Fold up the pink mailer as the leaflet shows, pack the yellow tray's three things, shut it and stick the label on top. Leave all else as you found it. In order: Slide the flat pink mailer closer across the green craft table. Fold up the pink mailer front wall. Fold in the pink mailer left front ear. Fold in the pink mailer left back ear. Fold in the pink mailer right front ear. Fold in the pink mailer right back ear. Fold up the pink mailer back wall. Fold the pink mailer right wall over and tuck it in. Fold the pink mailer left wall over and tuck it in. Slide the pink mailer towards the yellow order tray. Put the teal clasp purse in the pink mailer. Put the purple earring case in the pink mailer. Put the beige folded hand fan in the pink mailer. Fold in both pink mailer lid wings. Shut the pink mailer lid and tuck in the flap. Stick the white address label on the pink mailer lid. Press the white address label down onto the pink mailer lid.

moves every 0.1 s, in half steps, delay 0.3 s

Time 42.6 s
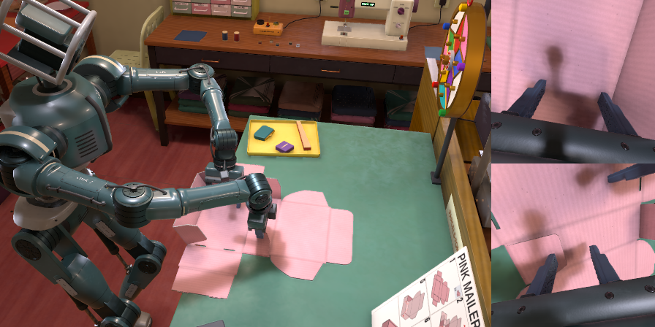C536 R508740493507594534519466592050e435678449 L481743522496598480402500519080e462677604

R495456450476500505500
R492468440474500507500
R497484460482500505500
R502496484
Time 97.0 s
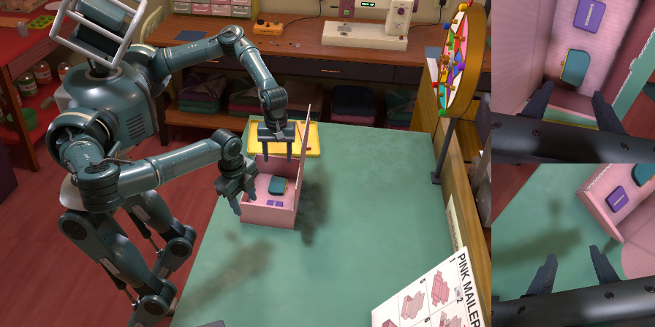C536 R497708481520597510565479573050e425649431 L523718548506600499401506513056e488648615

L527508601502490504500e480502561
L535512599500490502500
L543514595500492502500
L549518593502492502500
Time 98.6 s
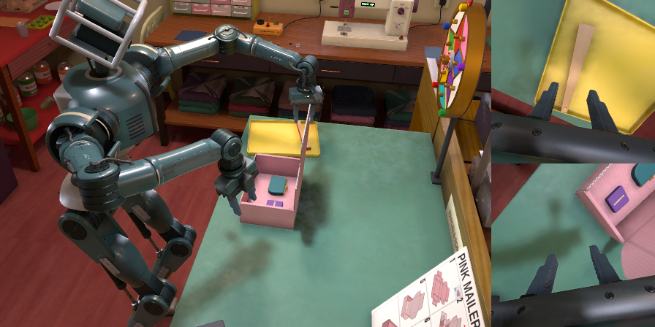C536 R497708481520597510565479573050e425649431 L551727618500600500401500487045e482659645

L502534500500506500500e504508494
L504564500500508500500
L502568500500506500500
L500554500500504500497
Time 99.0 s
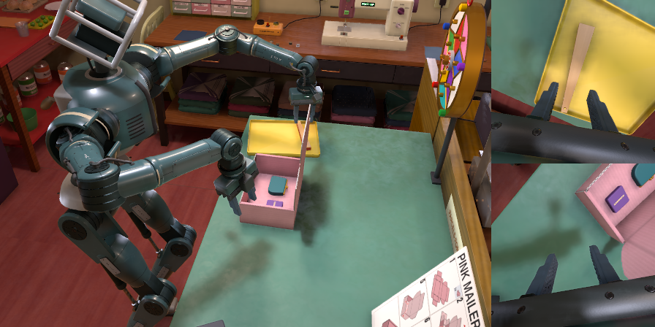C536 R497708481520597510565479573050e425648431 L551730618500600500401500489045e483660644

L500532500
L500518500500500500497
L502508500
L500504500500500500497
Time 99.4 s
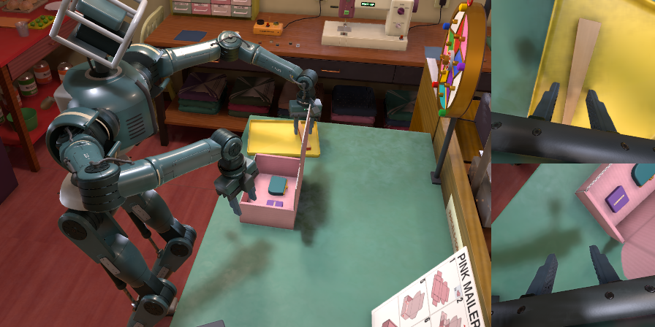C536 R497708481520597510565479573050e425648431 L551741618499600500400499492042e484665643

hold
L500498500500500500497
L500498500
L500500500500500500497
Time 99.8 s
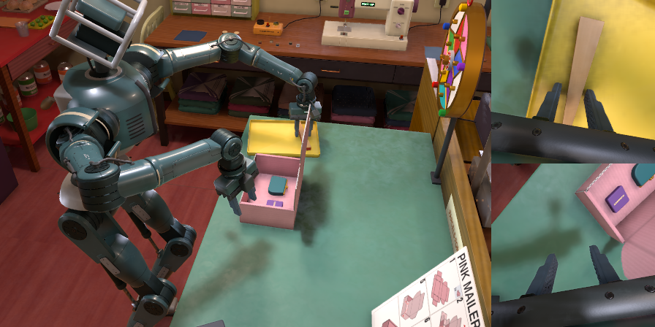C536 R497708481520597510565479573050e425648431 L551743618500600500400500492036e484666643

hold
L500500500500500500497
hold
L500500500500500500497
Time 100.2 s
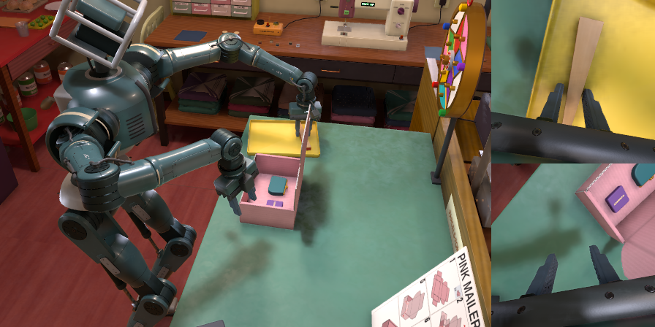C536 R497708481520597510565479573050e425648431 L551742618500600500400500492030e484666643

hold
L500500500500500500497
hold
L500500500500500500497
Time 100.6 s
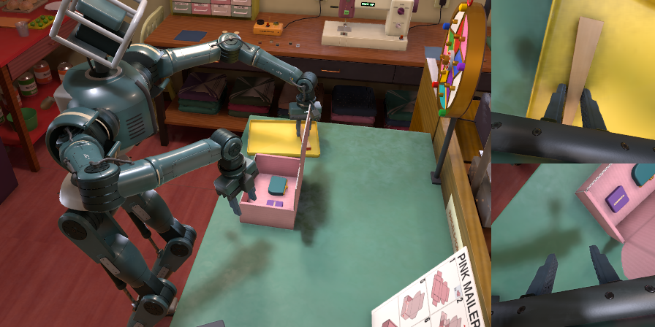C536 R497708481520597510565479573050e425648431 L551742618500600500400500492024e484666643

L500492500
L500470500
L498444498
L494418490500502500500
L485410476500504500500
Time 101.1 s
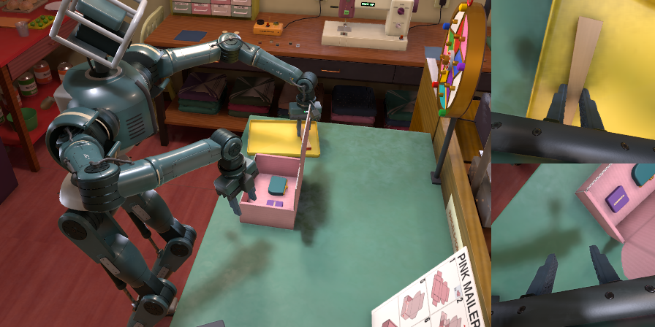C536 R497708481520597510565479573050e425648431 L551741618500600500400500492020e484665643

L471426451500506500500
L456452427500508500500
L447474414500510500500e496468494
L443486410500510500500
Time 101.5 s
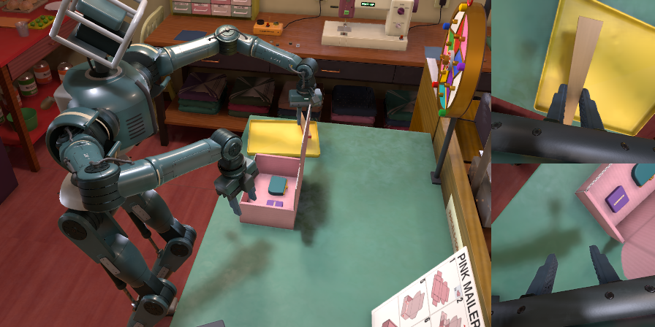C536 R497708481520597510565479573050e425648431 L549724614500600500400500494020e482656645

L443492410500508500500
L445492410500508500500
L447492408498510502500
L449494405498510502500
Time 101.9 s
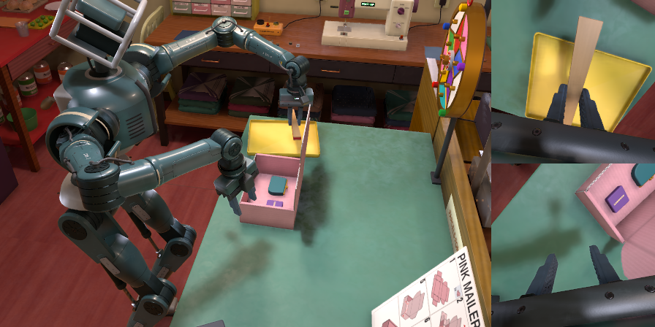C536 R497708481520597510565479573050e425648431 L539719598500600500400500501020e481652644

L453496403500508500500e514484448
L457498401500508500500e516484437
L461500399500510500500e516490431
L463502399498510500500e516496427
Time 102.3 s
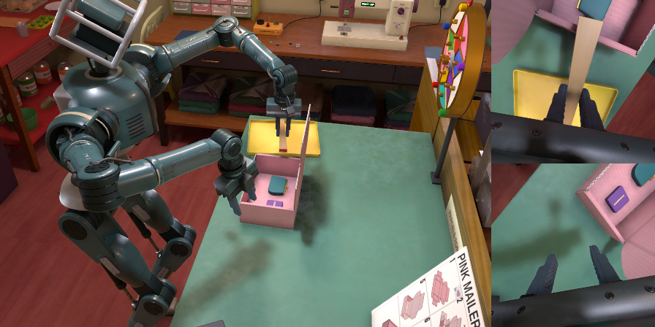C536 R497708481520597510565479573050e425648431 L527717578500600500400500508020e484649637

L465504399498508500500
L465506399500508500500
L465514401500508500500
L469530411
